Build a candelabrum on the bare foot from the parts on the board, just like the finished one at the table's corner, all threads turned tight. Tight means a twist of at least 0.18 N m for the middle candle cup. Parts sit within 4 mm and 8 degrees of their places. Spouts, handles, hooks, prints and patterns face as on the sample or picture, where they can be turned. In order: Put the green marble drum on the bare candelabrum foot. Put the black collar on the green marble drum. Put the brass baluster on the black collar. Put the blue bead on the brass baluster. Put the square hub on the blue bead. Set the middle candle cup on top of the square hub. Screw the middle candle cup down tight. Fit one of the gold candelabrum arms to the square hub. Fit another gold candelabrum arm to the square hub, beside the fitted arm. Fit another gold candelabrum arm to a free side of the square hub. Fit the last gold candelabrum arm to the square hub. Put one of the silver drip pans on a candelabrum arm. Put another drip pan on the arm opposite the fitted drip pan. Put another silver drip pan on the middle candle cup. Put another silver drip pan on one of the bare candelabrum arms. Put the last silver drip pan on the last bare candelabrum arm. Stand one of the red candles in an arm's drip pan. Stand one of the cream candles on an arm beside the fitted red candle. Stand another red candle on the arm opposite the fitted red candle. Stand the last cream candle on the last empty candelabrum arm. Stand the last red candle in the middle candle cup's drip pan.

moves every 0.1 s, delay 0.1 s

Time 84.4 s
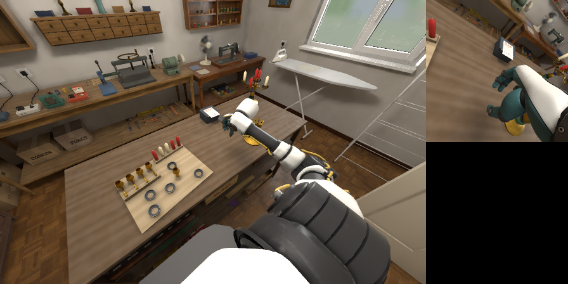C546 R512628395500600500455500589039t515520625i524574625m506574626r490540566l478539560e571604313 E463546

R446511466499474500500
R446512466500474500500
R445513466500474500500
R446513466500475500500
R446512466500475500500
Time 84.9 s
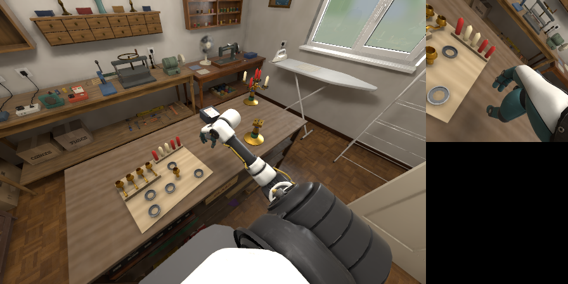C546 R485635378500600500421500561039t515520625i524574625m506574625r490540566l478539560e545622306 E463546

R447511466500474500500
R447511466500474500500
R448510466500475500500
R450508468500477500500
R459506474500481500500
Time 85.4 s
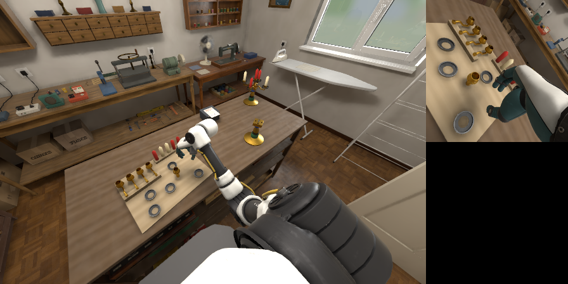C546 R459641362500600500402500522039t515520625i524574625m506574625r490540566l478539560e515627296 E463546

R470504480500485500500
R484501489
R495499495500497500500
hold
hold
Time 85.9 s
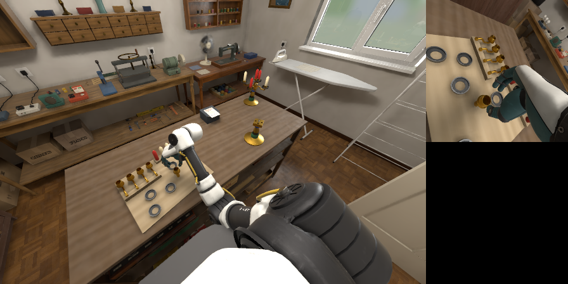C546 R449643355500600500400500504039t515520625i524574625m506574625r490540566l478539560e507626294 E463546

hold
hold
hold
R499499500
hold
R500499500
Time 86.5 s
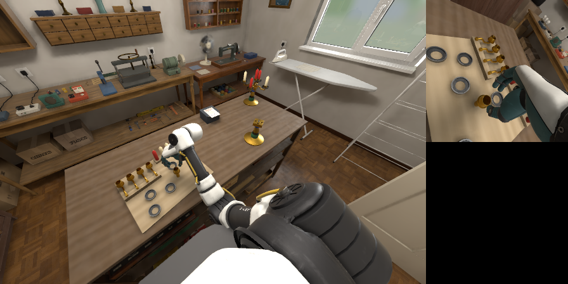C546 R449643356500600500400500505039t515520625i524574625m506574625r490540566l478539560e506626294 E463546

R500499499
hold
hold
R500512498
R500524499
R500529498
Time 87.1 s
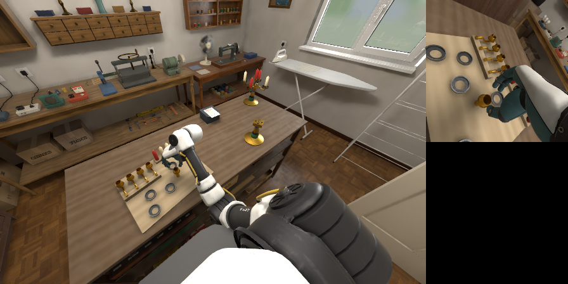C546 R449648356500600500400500505039t515520625i524574625m506574625r490540566l478539560e508627293 E463546

R499522499
R499513498
hold
R500499499501500501500
hold
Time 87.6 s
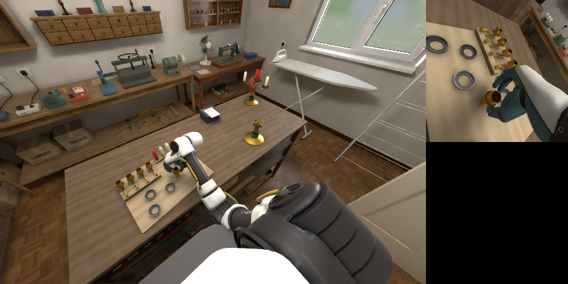C546 R449655356500600500400500505039t515520625i524574625m506574625r490540566l478539560e509628291 E463546

hold
hold
Rt500512500i500489501m500488500
hold
Rt500506500i500492500m500494500
Rt500501499m500499499
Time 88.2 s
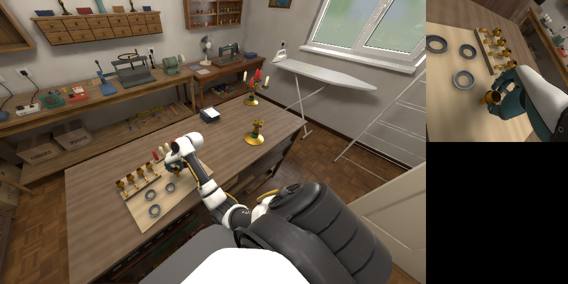C546 R449655356499600500400499505022t515528625i524565626m506565626r490540566l478539560e509628291 E463546

Rt501513496i499494498m500495497r500500498l501500499
Rt503525491i498489496m500489495r500500497l501500497
Rt504535485i497482494m499484493r500500497
Rt505538482i497480492m499482491r500500497l501500497
Ri497479492m499481491r500500497l501500497
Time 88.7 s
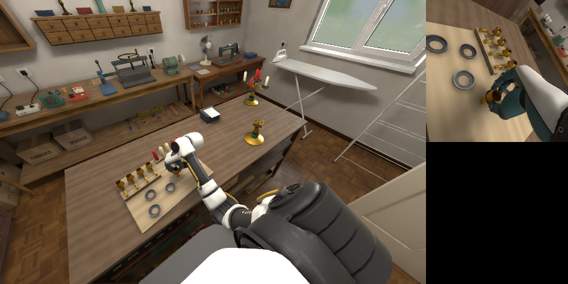C546 R449655356499600500400499505019t515531624i523565626m506564625r490540563l479539557e509628291 E463546

Rt505536483m500482492r500500497
Rt504534485i497480493r500500497l500500498
Rt504531486i498482493m500484493r500500497l500500498
R500495499t503528489i498484494m500486494l500501498
R500490499t503525491i498486495m500488495r500501498
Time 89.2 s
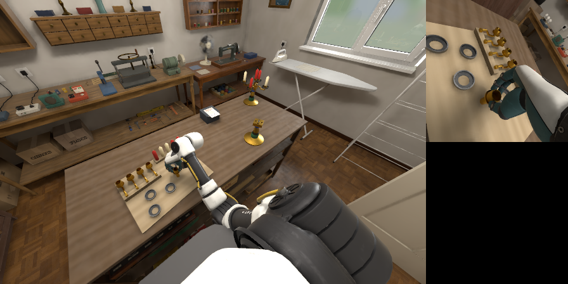C546 R449655356499600500400499505019t515530624i525564625m506564625r490540559l479539553e509628291 E463546

R500486499t502523492i497488496m500489496l500501499
R499484498t502521493m499490496l500501499
R499486498t502520493i498489496r499501499
Ri498490497l500501499
Rt503522493i498488497
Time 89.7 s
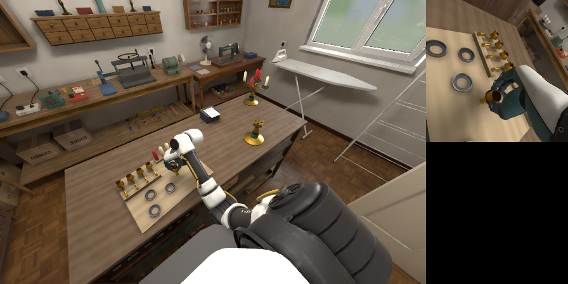C546 R449649356499600500400499505019t515530624i524564625m506564625r490541557l479541552e508627292 E463546

R500498499t503526491i497486496m500487495r500501499
Rt503527490i497485495
Rr500501499
Rt503525491i498486495m499488495
R502493504500499500500t503523492i498487496m499489496
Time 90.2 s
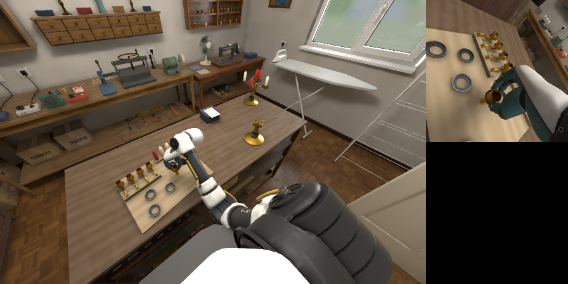C546 R449649356499600500400499505019t515530624i523564626m506564625r490542556l478542551e508627292 E463546

R506483514500496500500t503522492r500501500
R509477522500494500500i498488496m500490496
R510477522500494500500t502521493
R507482516500495500500
hold
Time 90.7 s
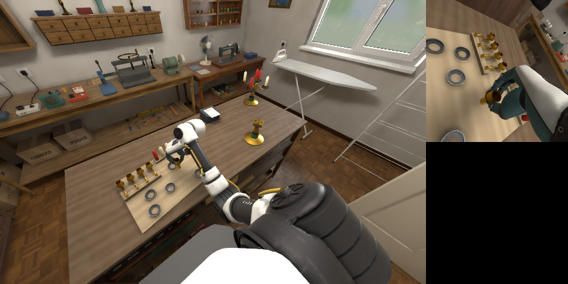C546 R452641364499600500400499497019t515530624i523564626m505563625r490543556l478542551e511623304 E463546

hold
Ri499489496m501491496
hold
R500498499
B501494495
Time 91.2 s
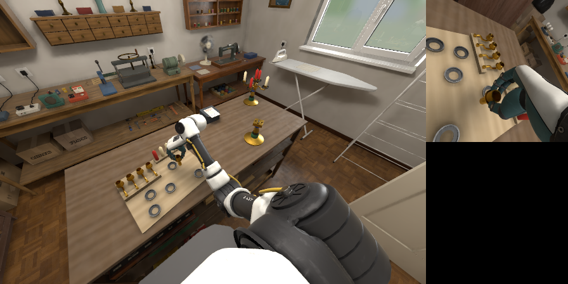C546 R453640365499600500400499496019t515530624i524564625m507564625r490543556l478542551e512622305 E463546

Rt502523492i498488496m499489495 B502485487
Rt502524491i497487496 B504474477
B506463469
B507454461
R503499502499500501500t503525491i498486496m500488495 B507448456
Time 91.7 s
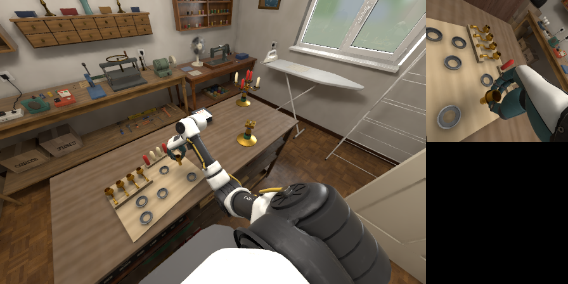C546 R454640366500600500400500496019t515530624i524564625m506564625r490543556l478542551e517622308 E463546

B507444452
Ri498485495 B507442450
Ri498486495 B507442450
Rt503523492i498487496m499489496 B507445453
Ri498488496 B507451458
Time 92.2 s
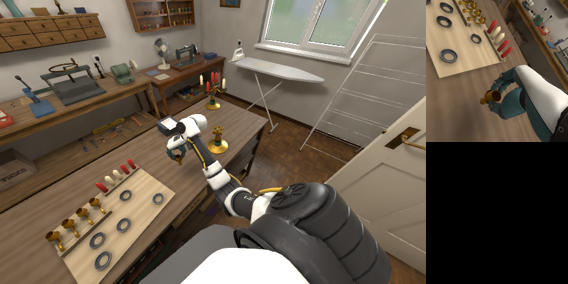C546 R453640365499600499400499496019t515530624i524564626m507564625r490543556l478542551e515622306 E463546

Rt503522493m499490496 B506458463
Rt502521493 B505468471
Ri498489496 B503478480
Rt502520493 B501489491
Rt503521493
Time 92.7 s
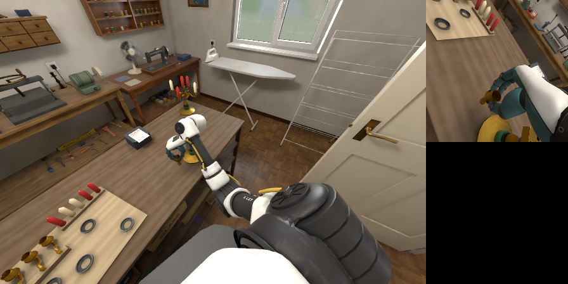C546 R452640364499600499400499496019t514530624i524564625m506564625r490543556l478542551e510622303 E463546

Rt503522492i497488496
Rt503525491i497487496m500488495
hold
Ri498486496
Ri498486495
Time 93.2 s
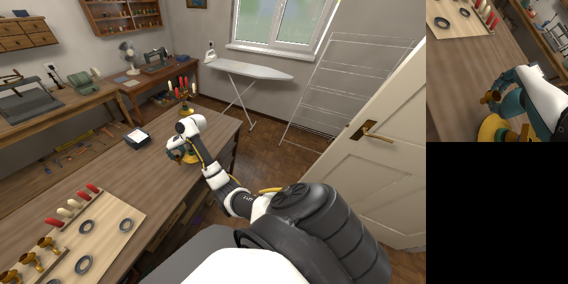C546 R453640365499600499400499496019t515530624i524564625m506564625r490543556l478542551e512622306 E463546

hold
Rt503524491m500489495
hold
hold
R503487506500498500500
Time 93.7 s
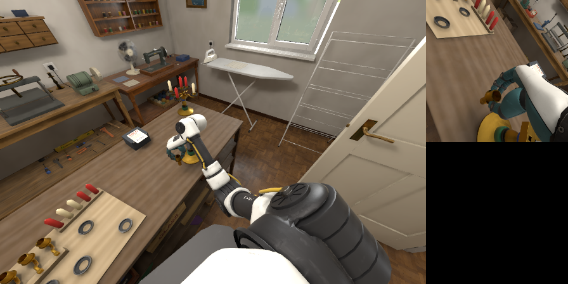C546 R453640365499600499400499496019t515530624i524564625m506563625r490543556l478542551e512622305 E463546

R506476514500496500500
R509464522501494500500
R510460525500493500500
R512455529500492501500
R513458531500492501500
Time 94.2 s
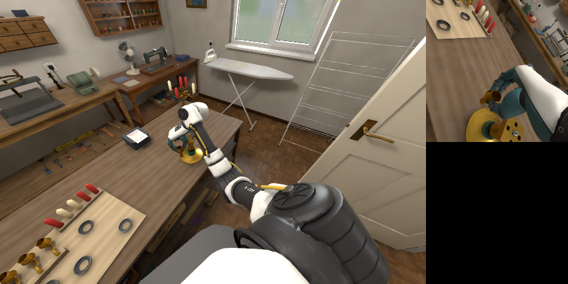C546 R456626374499600499401499487019t515530624i524564625m506563625r490543556l478542551e513612320 E463546

R514464534501491501500
R514472535501490501500t503525490
R512484531501491500500
R510495524500493500500
R505500513t503527490i498486495m500488495
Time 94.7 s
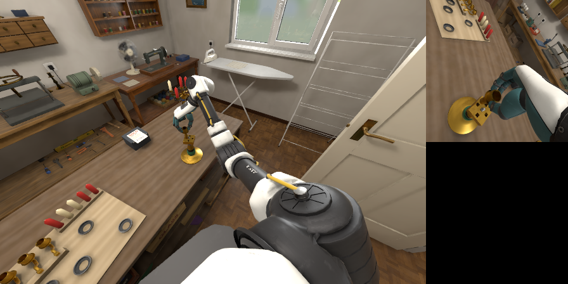C546 R463614391498600500404498472019t515530624i524564625m506563625r490543556l478542551e512595333 E463546

Rt504528489i497485495m499487494
hold
R500497497501500500500
Rt503527490i498485495m500488495
hold
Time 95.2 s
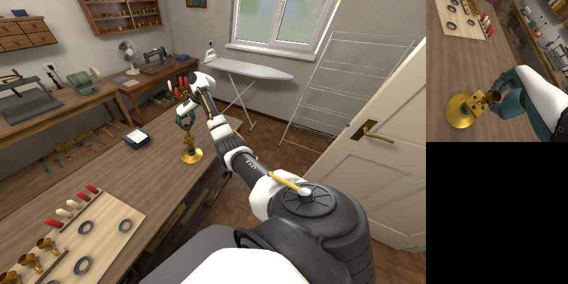C546 R464614393497600500405497470019t515530624i523564625m505563625r490543556l478542551e512593334 E463546

R500500499
R500503499499500500500
R500505498
R500506498
R500506498
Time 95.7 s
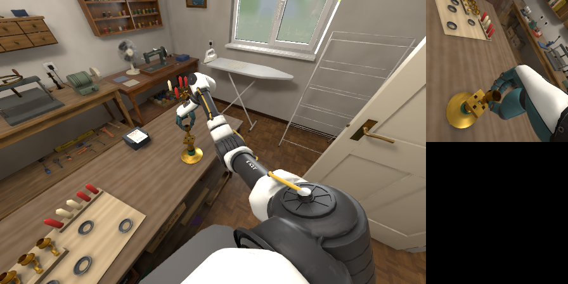C546 R464616393497600499405497470019t515530624i524564625m505563625r490543556l478542551e512594334 E463546

R500505498
R499503498t502526490
R499501498
hold
hold
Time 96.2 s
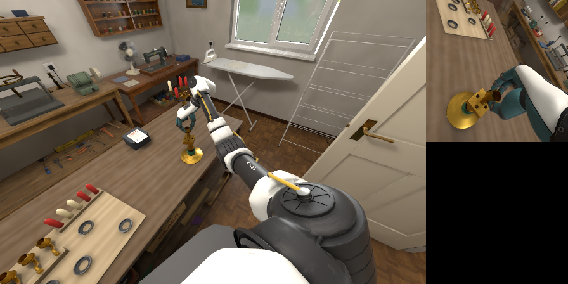C546 R464618393497600499405497470019t515530624i524564625m505563625r490543556l478542551e512595334 E463546

R499500499500520500500t502524492i498487496m501490496
R500500498500540500500t501522492
R500500498500553500500t501522493i498488496m500491497
R499500498500558500500t501521493
R499500498500560500500t502520494i498489497m499491497
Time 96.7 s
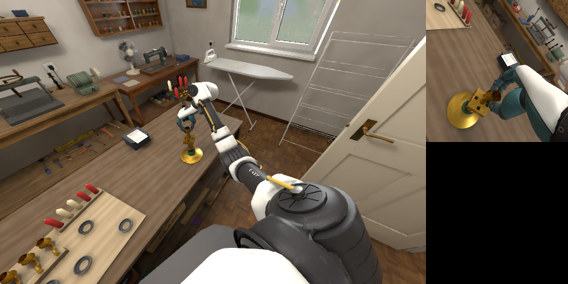C546 R464618393498600500402498522019t514529624i524564625m507564625r490543556l478542551e517608325 E463546

R498500498500559500500t502520494
R498500498500558500500t503520494i498490497
R498500498500557500500t504519494m500492497
R499501498500558499500t504518494i498492497m500493497
R499501498500560499500t505518495
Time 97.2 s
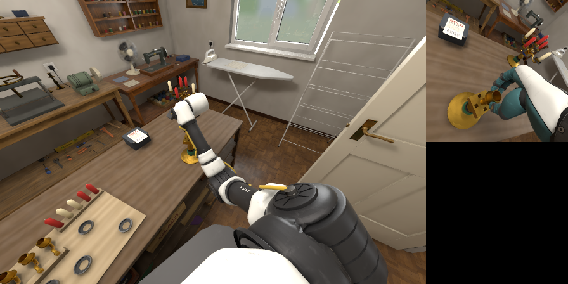C546 R464618393498600502465497594020t513529624i524563625m506563625r490543556l478542551e499615310 E463546

R498500498500561499500t505520494i498491497m500492497
R498500499500562499500t505523492i498489496m500490496
R498500499500561499500t505526491i498487496m500489496
R498500499500559499500
R498500499500554499500
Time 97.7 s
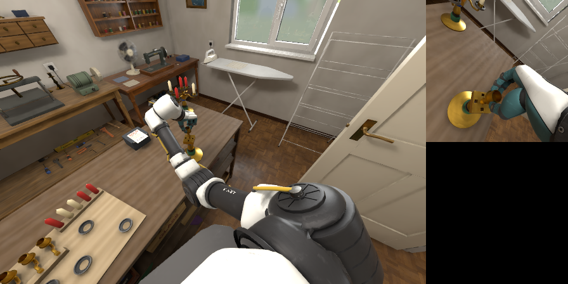C546 R464618393501600502563498578019t513529624i524563625m506564625r490543556l478542551e483603311 E463546

R498500499501536499500m499488495
Rt506524492
R499500498500503500500t506523492i498488496m500489495
Rt506522493m500489496
R499500499t506521493i498489496m500490496
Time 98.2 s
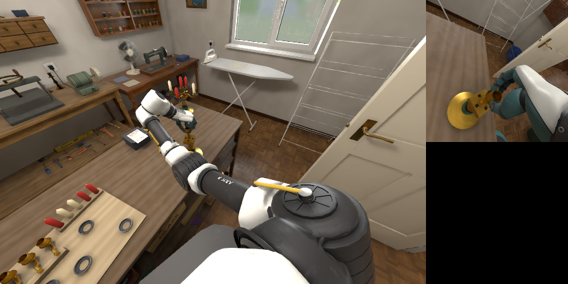C546 R464618393503600502589497546019t514530624i524564625m506564625r490543556l478542551e479595315 E463546

R499500499499489501500t503511497i499494498m500495498
R499499500498469502500t499500500i500499500m500499500
R500499500498452502500t499498500i500502500m500502500
R500499499499443502500t500496500i500504500m500504500
R500499498500441501500t500497500i500504500
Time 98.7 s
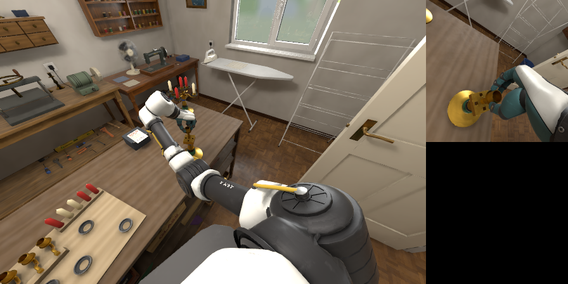C546 R464618394500600499560500580024t513527624i524565625m506566625r490543556l478542551e485606310 E463546

R501498498501441500500
R501498498501442500500t500499500
R501498498500442500500t501499500m500501500r500500503l501498503
R500498499500442500500
R500498499500442500500r500498505l500499505
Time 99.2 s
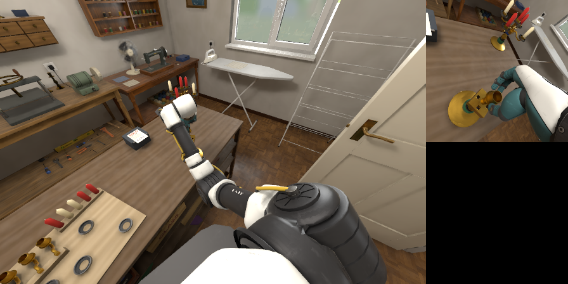C546 R464618393500600500464500593029t514525624i524569625m506569625r490543558l479540552e503614313 E463546

R500498499500441501500t501500500r500499503l500499503
R500498498500441501500
R501498498499441500500r500500502l500500502
R500498499499442500500
R500497499499445501500r500500502
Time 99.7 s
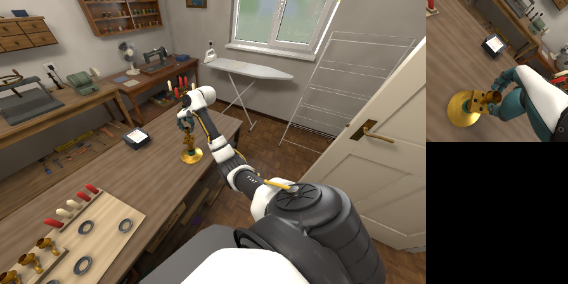C546 R463619393501600500402501519030t515524624i524569625m506569625r490542562l478539557e515604328 E463546

R500497499499450501500r500500502l501500502
R500497499500455501500
R500498498500468500500r500499501
Rr500499501
hold
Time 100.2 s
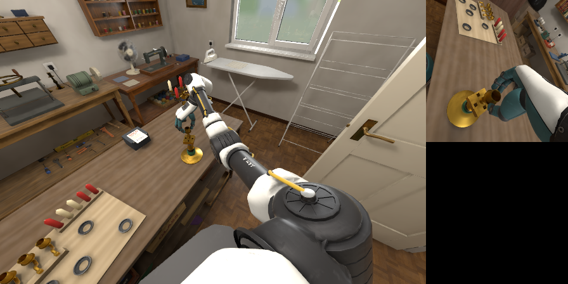C546 R464619393500600499414500449030t515524624i524569625m506569625r490541565l479539559e506587336 E463546

R501498498501500500500r500499501
hold
hold
R499502499t500505500i500495500m500495500
R499505498500503500500
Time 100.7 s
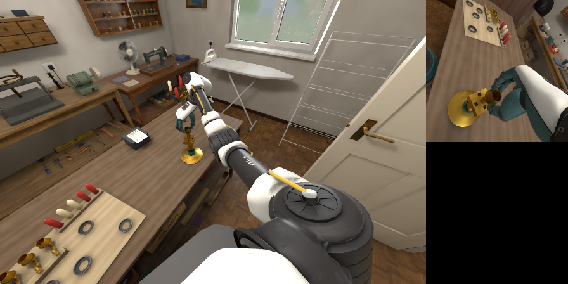C546 R464619393500600500415500448030t515524624i524569625m506569625r490540566l479539559e506587336 E463546

R500504498500517500500i500495500m500495500
R501503498500533500500t501507498i499496499m500497499
R501503498500545500500r500500499l500500499
R501503498499553500500t502509498i499496499m500497499r500500498
R500503498499557500500m500496499l500500498
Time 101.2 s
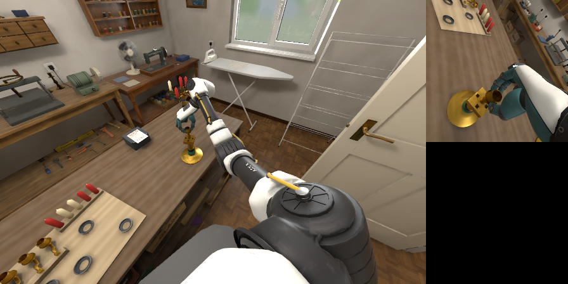C546 R464619394500600501400500491024t514527624i524565625m506566625r490540565l479539559e515602329 E463546

R500503497500559500500
R499503497500559499500t502510498i499495499m500495498r500501499
R499503497500559499500t503511498r500501498
R499503498499560500500t503512498i499494499m500494498l500501499
R499503498500559500500t504514497
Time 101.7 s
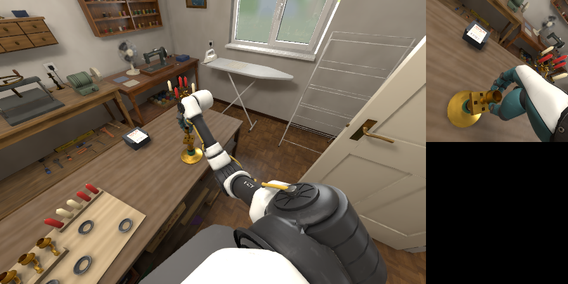C546 R464619394500600500438500579023t513527624i524564625m506565625r490541563l479539557e506614314 E463546

R499503498499559499500t504515496i499494498m500493497
R498503498499559499500t505517496i499493498m500492497r500500499l501500499
R498503498499559499500t505518496i499492498
R497503498500559499500t505519495m500491497
R497503498500559499500t506520494m499490496r500500499l500500499
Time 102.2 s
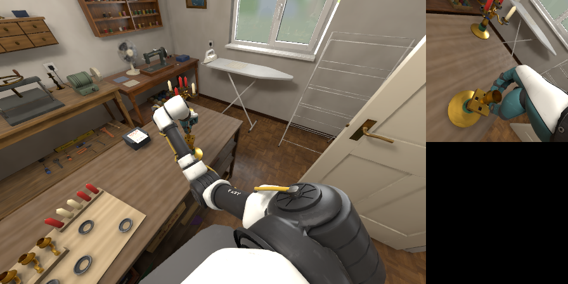C546 R464619394499600500533500594022t513527624i524563625m506565625r490541561l479540556e487608309 E463546

R497504499499559500500t506521494i498492498m499489496
R497503499499549500500t507521493m499488495r499501498l500500499
R498503499499528499500t507522493i499491497l500501498
Rt507523493i499490497m500487495r500501498
Rt507524492i499489496m500486494r500501498
